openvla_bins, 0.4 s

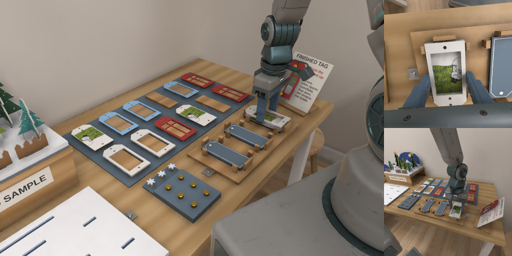R 204 -43 854, 0 81 58, -65 44 -62, 56. Base. Camera 496, 1 -82 -58

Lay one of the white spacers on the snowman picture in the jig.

128 133 132 128 129 127 124 128 128 128
